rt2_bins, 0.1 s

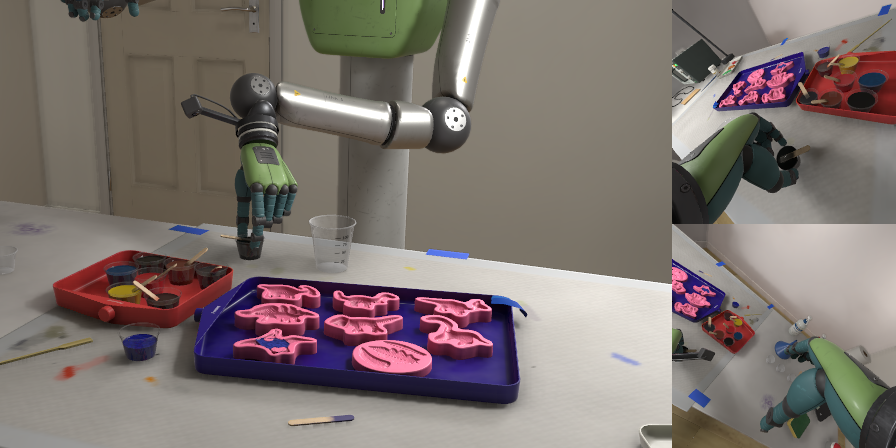R 573 -165 345, 0 0 -100, 98 20 0, 96, tips 15 -12 123, 21 106 124, 4 106 125, -13 107 122, -28 104 102. L 574 75 33, 16 -8 -98, -59 -81 -3, 25, tips 15 -19 125, 15 -74 126, 6 -44 67, -10 -41 59, -22 -40 54. Camera 1494 709 400, -84 -45 -30, -48 88 2

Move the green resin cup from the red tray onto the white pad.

0 128 128 128 128 128 128 0 128 128 128 128 128 128 128 128 128 128 128 128 128 128 128 128 128 128 128 128 128 183 128 128 128 128 128 128 128 128 128 128 128 128 128 128 128
